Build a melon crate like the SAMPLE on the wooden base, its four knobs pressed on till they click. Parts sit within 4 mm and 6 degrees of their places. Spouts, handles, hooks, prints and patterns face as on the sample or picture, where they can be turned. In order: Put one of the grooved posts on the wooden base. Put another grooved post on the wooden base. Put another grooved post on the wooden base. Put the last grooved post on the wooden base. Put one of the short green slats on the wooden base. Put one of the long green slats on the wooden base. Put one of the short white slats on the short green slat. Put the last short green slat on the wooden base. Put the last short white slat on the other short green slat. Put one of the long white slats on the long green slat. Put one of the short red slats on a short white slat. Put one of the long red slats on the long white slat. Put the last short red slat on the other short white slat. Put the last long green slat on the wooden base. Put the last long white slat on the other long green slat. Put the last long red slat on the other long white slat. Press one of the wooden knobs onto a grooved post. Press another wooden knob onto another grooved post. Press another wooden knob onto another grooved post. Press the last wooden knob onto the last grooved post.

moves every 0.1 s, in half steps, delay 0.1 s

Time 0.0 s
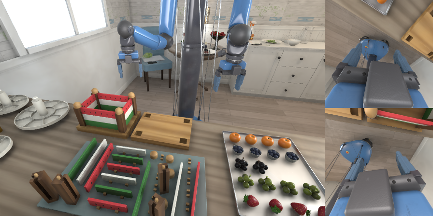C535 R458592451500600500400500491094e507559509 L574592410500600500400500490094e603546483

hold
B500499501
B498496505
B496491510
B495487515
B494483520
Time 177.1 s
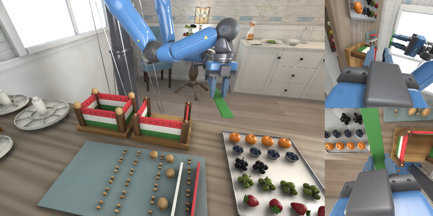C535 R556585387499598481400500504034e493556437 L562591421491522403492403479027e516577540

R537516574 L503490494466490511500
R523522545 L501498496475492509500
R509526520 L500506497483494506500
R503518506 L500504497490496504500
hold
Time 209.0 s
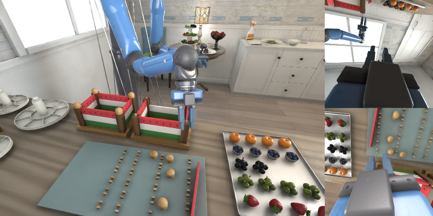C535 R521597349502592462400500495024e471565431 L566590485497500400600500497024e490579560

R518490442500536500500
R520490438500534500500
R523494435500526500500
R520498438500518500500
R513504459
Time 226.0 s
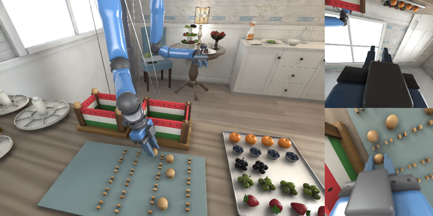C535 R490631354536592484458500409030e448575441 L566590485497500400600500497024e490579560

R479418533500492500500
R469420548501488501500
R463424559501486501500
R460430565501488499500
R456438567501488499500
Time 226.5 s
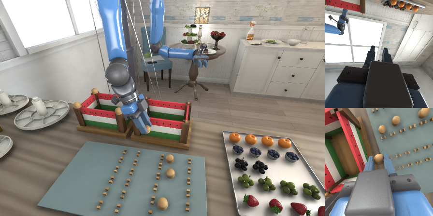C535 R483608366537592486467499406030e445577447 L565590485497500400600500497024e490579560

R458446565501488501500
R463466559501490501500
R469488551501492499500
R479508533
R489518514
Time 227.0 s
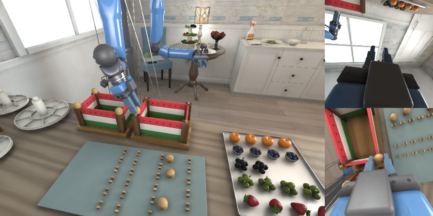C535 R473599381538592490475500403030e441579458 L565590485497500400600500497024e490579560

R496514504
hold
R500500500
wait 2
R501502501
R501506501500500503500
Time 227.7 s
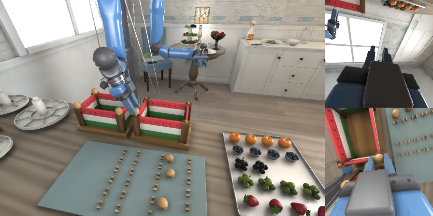C535 R472601383538592490475500403030e441579461 L566590485497500400600500497024e490579560

R500508500
R500508500
R500510500
R500512500
R499514501
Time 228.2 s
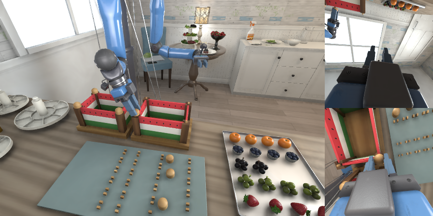C535 R472604383537592490475500403030e441579462 L566590485497500400600500497024e490579560

R499514501
R500516500
R500522500
hold
hold
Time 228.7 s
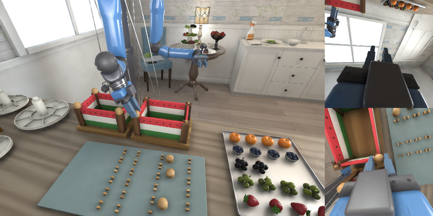C535 R472606383538592489475499403030e441579463 L565590485497500400600500497024e490579560

R500512497
R500506497
R500504500501500501500
R500504500
hold
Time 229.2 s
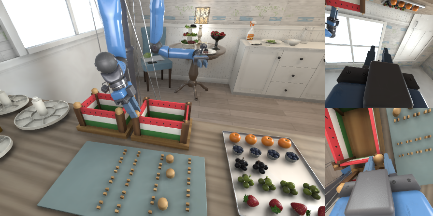C535 R472606383537592490475500403030e441580463 L566590485497500400600500497024e490579560

hold
R500502500
R500500503500500500514
hold
hold
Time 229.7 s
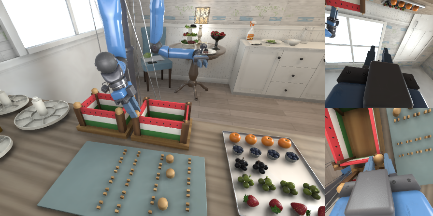C535 R472606383538592490475500403030e441580463 L566590485497500400600500497024e490579560

hold
hold
hold
R499496499
R500484497
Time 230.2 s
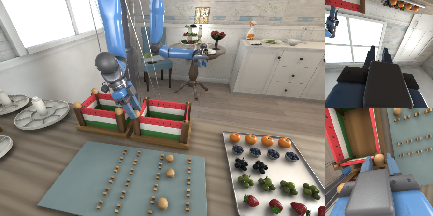C535 R472606383537592490475500403044e441580463 L565590485497500400600500497024e490579560

R500470497
R503458497501500501500
R508452492501500501504
R520468480501502504500
R532492467501504507500
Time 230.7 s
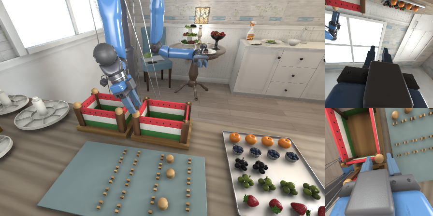C535 R473597382537592490475500403044e441579458 L565590485497500400600500497024e490579560

R547516453504506513500
R554532443506508517500
R557540441506510520500
R558544439506510520500
R559544441506508520500
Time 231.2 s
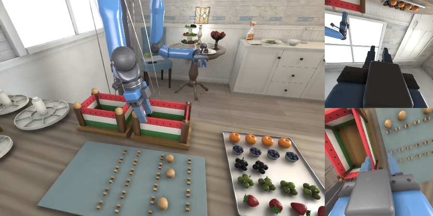C535 R486602369523597492469500405048e448576444 L565590485497500400600500497024e490579560

R558544442506510520500
R557548443507510518500
R554552446507510518500
R541552456506508514500
R527550470503504508500
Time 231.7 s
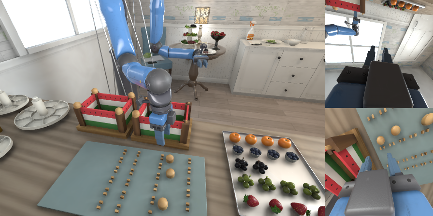C535 R502615353504600498460500408048e463565425 L565590485497500400600500497024e490579560

R514544486501502504500
R506532494
R500516500
hold
hold
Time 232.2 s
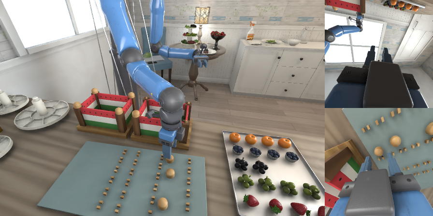C535 R506625349500600500458500409048e468559419 L565590485497500400600500497024e490579560

R499500499
R499504499
R500516500
R501532499
R501544499
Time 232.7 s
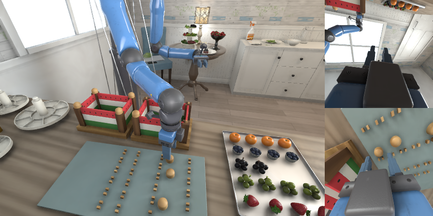C535 R506627349500600500458500409048e468559418 L566590485497500400600500497024e490579560

R500546500
R499536501
R500522500
R500512500
hold
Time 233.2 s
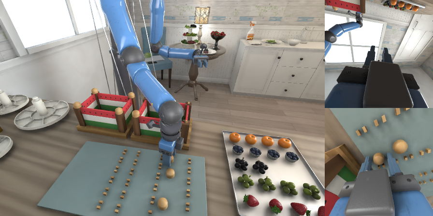C535 R506638349500600500458500409048e469556416 L566590485497500400600500497024e490579560

hold
R499498501499500501460
R499500501499500501460
R500500500500500500460
R500500500500500500460
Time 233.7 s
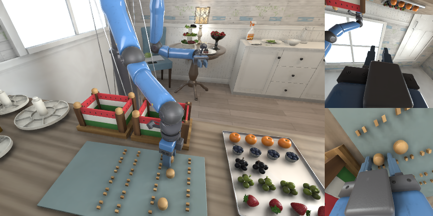C535 R506638349499600500458499409041e469557416 L566590485497500400600500497024e490579560

hold
hold
hold
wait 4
R504482504
R507462510
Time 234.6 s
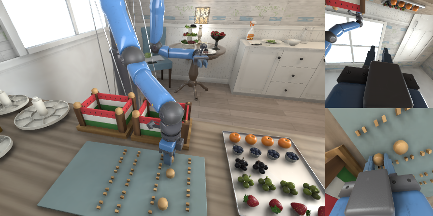C535 R506638349499600500458499409030e469557416 L566590485497500400600500497024e490579560

R513440516
R517422523
R520412525
R521410527
R523408525503502500500
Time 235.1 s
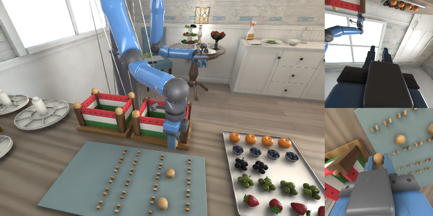C535 R510618354500600499458499409030e468561423 L565590485497500400600500497024e490579560

R524414527
R530432535500506500500
R535456544500510500500
R538482547501510501500
R537500545501508501500
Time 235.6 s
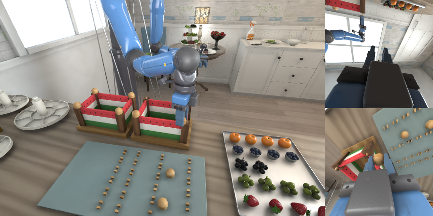C535 R518600364500600499453499412030e472562426 L565590485497500400600500497024e490579560

R525510531
R511516514
R504512504
hold
hold
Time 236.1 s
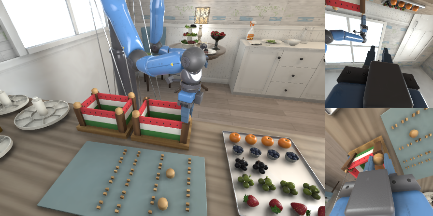C535 R523603370499600500451499413030e474563429 L565590485497500400600500497024e490579560

hold
R500504500500502497500
R500510500
R500510500
R500508500
R500508500
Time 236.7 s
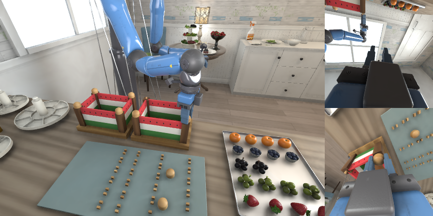C535 R523604370500600500450500413030e473564430 L566590485497500400600500497024e490579560

R499512501
R499516501
R500518500
R500522500
R500528500
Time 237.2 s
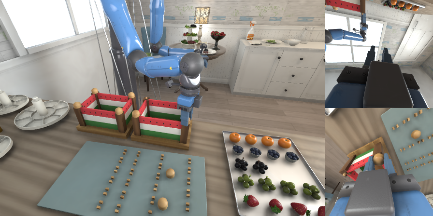C535 R523607370500600500450500413030e473564430 L565590485497500400600500497024e490579560

R499530499
R500526500
R500518500
R500512500
hold
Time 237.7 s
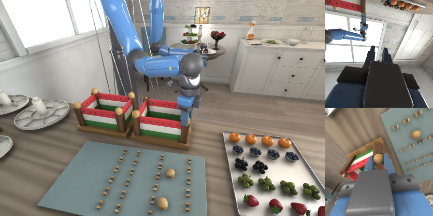C535 R523607370501600499450499413030e473564430 L565590485497500400600500497024e490579560

hold
R499512501
hold
hold
R500508500
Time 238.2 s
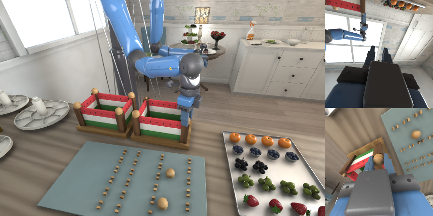C535 R523607370501600499450500413030e473564430 L565590485497500400600500497024e490579560

R500502500501500501510
R500500500
hold
hold
hold
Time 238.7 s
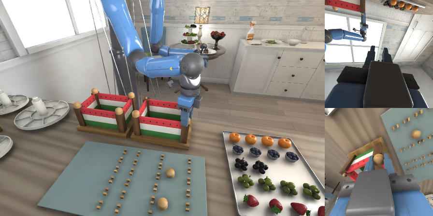C535 R523607370500600500450500413036e473564430 L566590485497500400600500497024e490579560

hold
hold
R500492500
R500482500
R500474500
R499470501
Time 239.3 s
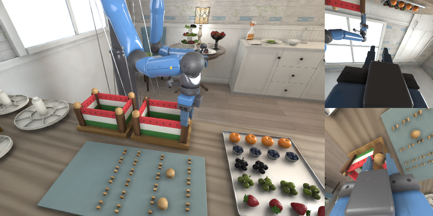C535 R523605370500600500450500413040e473564430 L566590485497500400600500497024e490579560

R499474501
R499486501
hold
hold
R500500500500500500460
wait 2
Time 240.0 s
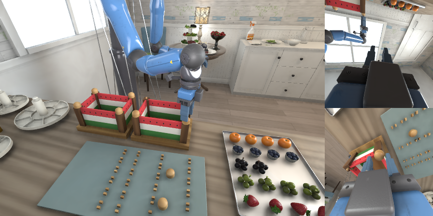C535 R523600370500600500450500413040e473563429 L566590485497500400600500497024e490579560

hold
hold
hold
hold
hold
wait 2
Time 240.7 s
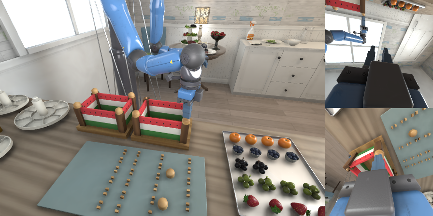C535 R523600370500600500450500413000e473563429 L566590485497500400600500497024e490579560

hold
R500504500
R500510500
R500516500
R499522501
R499532501
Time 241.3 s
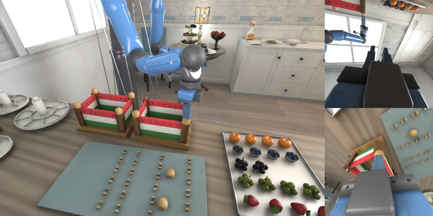C535 R523601370500600499450500413000e473563429 L565590485497500400600500497024e490579560

R499538499
R499538499
R499536499
R500526497
R500516497
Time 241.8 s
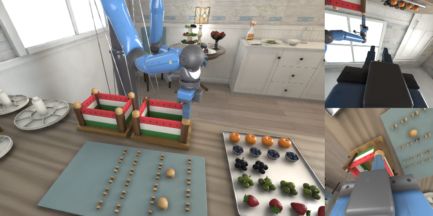C535 R523601370501600499450499413000e473563429 L565590486497500400600500497024e490579560

R501508499
R500500500
R500496500
R500492500
hold
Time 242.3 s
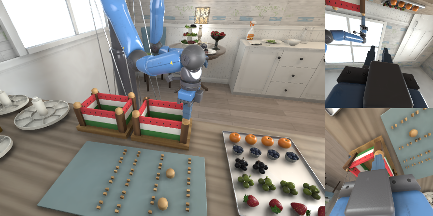C535 R523601370500600500450500413000e474563429 L566590485497500400600500497024e490579560

hold
hold
hold
R497488494500500500540
R493476484500500497540
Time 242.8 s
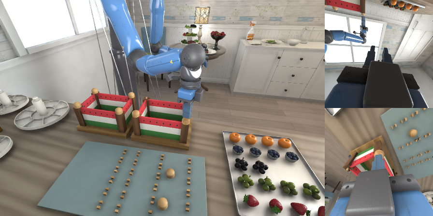C535 R523600370500600500450500413000e474563429 L566590485497500400600500497024e490579560

R482474462499504496540
R470484442497506494540
R463504426494508492540
R460522418493510490529
R462540419493510490500
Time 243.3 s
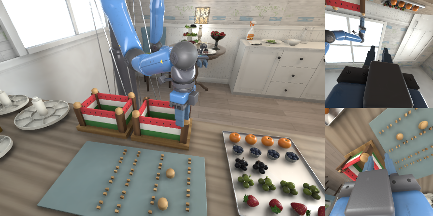C535 R516597355506600497446500416040e471560423 L566590485497500400600500497024e490579560

R466554426493512490500
R470566434490512490500
R473572442490510490500
R477568455493508493500
R484560465494506494500
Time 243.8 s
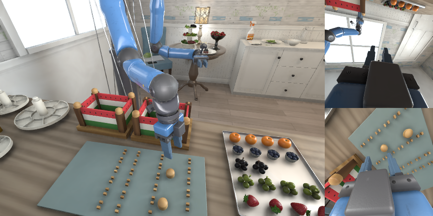C535 R508614337514598489438501422048e466558416 L566590485497500400600500497024e490579560

R491546477496504496500
R496534493
R500518500
hold
R500498500
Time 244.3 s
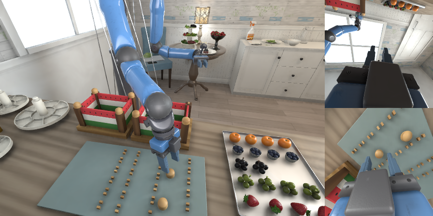C535 R506623332516598487436500423048e465556413 L566590485497500400600500497024e490579560

hold
R500502500
R500516500
R500534503
R500546503500500503500
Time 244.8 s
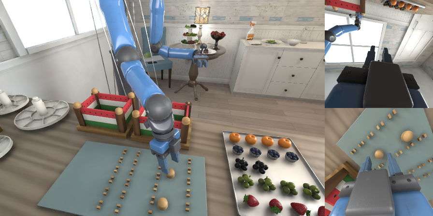C535 R506626332516598487436500423048e465556413 L565590485497500400600500497024e490579560

R500552500500498503500
R500542500
R500528500
R499514501
hold
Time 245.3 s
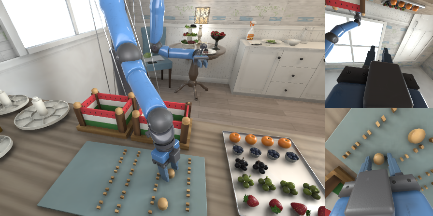C535 R506637333515598487436500423048e467551409 L566590485497500400600500497024e490579560

hold
R500498500500500500460
R500500500500500500460
R500500500500500500460
R500500500500500500460
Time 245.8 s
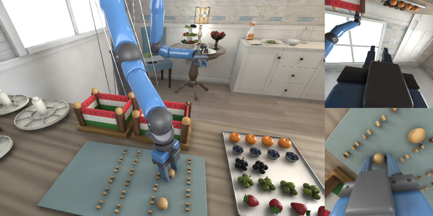C535 R506637333515598487436499423038e467551409 L566590485497500400600500497024e490579560

R500498500500500500469
hold
hold
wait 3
R501486513
R503470528
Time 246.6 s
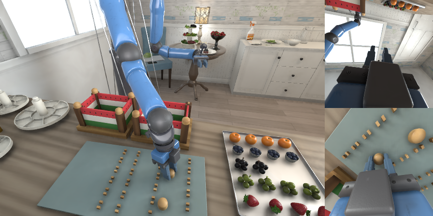C535 R506637333515598487436500423030e467551409 L566590485497500400600500497024e490579560

R504456544
R504442555
R506434565
R506428571
R506424574
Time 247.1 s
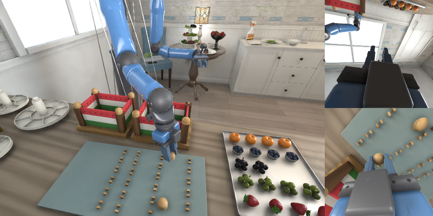C535 R507624345515598487436499423030e462565425 L565590485497500400600500497024e490579560

R506424574
R507426572
R507428569
R516440572501502501500
R530456578501504501500
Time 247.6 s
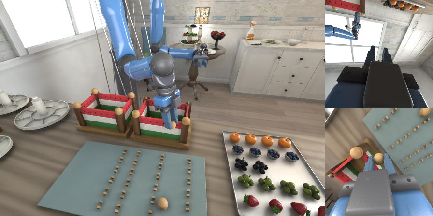C535 R508603365515598486436499423030e460572437 L566590485497500400600500497024e490579560

R541472583501504499500
R552486586501506499500
R559496588500506500500
R559500588500506500500
R554506579501506499500
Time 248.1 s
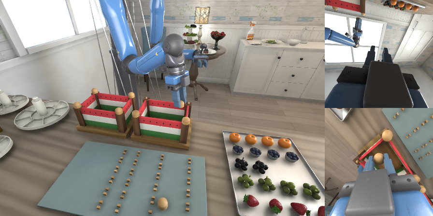C535 R520596388514598486433499426030e461574447 L566590485497500400600500497024e490579560

R547512566501504499500
R531520545
R514526523
R506520508500502500500
hold
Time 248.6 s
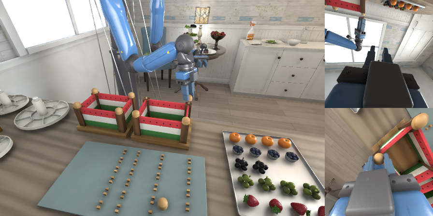C535 R531601404514598486430499428030e462576454 L566590485497500400600500497024e490579560

hold
hold
hold
R501506499501498499500
R501510499
R501510499501500499500
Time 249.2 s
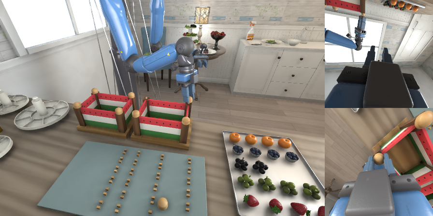C535 R531603404514598486430500428030e462576454 L566590485497500400600500497024e490579560

R500508500
R499510501
R499512501
R500514500
R500516500
